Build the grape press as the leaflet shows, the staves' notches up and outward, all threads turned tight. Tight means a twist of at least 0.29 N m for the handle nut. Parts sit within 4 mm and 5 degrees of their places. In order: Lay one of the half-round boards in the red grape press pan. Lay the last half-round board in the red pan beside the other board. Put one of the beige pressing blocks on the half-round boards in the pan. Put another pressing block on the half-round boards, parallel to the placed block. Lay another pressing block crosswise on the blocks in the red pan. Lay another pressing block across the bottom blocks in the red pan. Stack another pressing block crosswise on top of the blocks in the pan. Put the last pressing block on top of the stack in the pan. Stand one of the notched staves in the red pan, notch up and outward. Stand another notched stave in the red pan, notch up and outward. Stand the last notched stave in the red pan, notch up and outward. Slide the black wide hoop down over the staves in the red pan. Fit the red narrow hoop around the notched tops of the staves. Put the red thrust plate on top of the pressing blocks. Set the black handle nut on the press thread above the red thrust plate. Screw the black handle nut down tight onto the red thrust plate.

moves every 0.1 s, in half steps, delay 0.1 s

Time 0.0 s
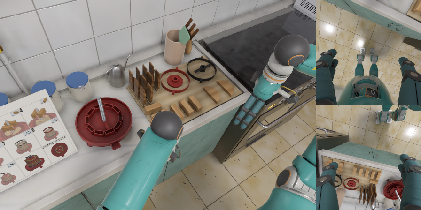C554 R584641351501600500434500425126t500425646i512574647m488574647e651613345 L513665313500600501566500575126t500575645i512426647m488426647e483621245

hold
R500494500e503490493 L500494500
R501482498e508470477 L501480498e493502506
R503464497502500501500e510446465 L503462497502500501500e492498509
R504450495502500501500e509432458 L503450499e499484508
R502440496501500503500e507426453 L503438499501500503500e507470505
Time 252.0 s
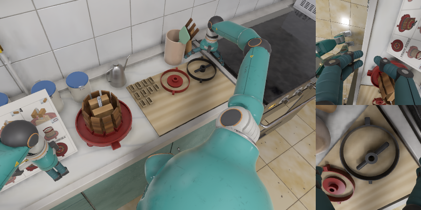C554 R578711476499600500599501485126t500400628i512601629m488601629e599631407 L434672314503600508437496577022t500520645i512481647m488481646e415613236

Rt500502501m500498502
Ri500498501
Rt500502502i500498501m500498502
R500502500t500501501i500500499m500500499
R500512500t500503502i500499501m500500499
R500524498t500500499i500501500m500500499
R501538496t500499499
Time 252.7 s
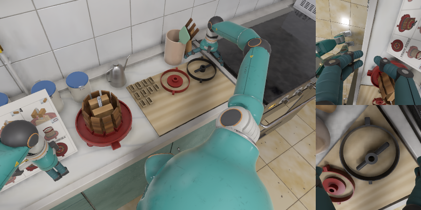C554 R578711476499600500599501485126t500402629i512598631m488599631e599631407 L434672314503600509437496577022t500520645i512481647m488481646e415613236

R502544496500502498500
R502542496e489510507
R500534498i500499500e491510505
R498528500e491512505
R502522500e493512505
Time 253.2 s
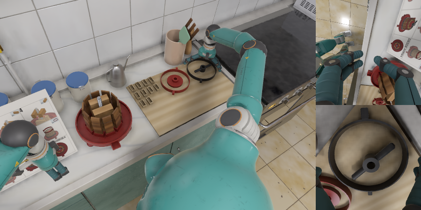C554 R578722475500600500599500484126t500401628i512599631m488597632e597635409 L434673314503600508437496577022t500520645i512481647m488481646e415614236

R500514500
hold
hold
hold
Rt500502503i500497502m500497502
Rt500511509i500488508m500488508
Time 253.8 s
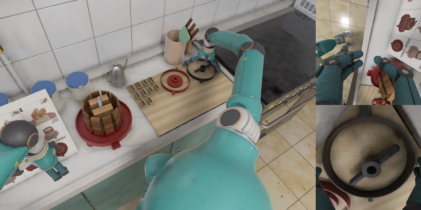C554 R579725475500600500599500484126t500401628i512598631m488597632e597636409 L433672314503600508437496577022t500520645i512481647m488481646e415614236

Rt500513510i500487508m500487508
Rt500514510i500489507m500490507
Rt500502501i500496502m500496502
Rt500511506i500489506m500489506
Rt500521509i500481508m500480508
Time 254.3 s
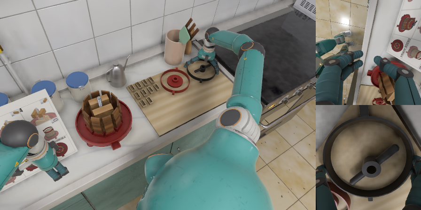C554 R579725475500600500599500484126t500408635i512589637m488590637e597636409 L434672314503600508437496577022t500520645i512481647m488481646e415614236

Rt500527511i500478509m500477509
R500500500t500526511m500478509
R500486500
R500466500i500481508
R498442500
R499428494
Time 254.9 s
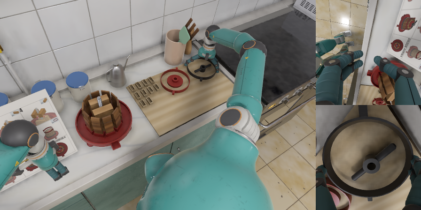C554 R578720475500600500599500484126t500409635i512587638m488587638e598634408 L434672314503600508437496577022t500520645i512481647m488481646e415614236

R493424477500502500500
R483426458498506500500
R476426438498508500500
R473424430500508500500
R471420424500508500500
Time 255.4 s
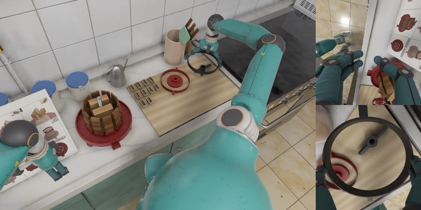C554 R574701465501600500598499480126t500409635i512587638m488587638e606623402 L434672314503600508437496577022t500520645i512481647m488481646e415614236

R469422424498508502500
R469422424498508502500
R469424426498508500500
R469422424498508500500
R469422424498508500500
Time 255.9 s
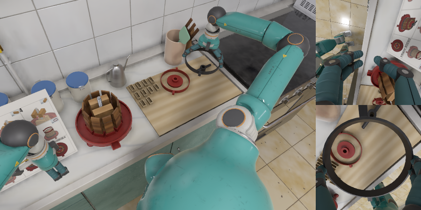C554 R566680445501600501596500472126t500409635i512587638m488587638e617613392 L434672314503600508437496577022t500520645i512481647m488481646e415614236

R461426424498510502500
R453434425498510502500
R438446430498512500500
R423460436498512500500
R409474442498512502500
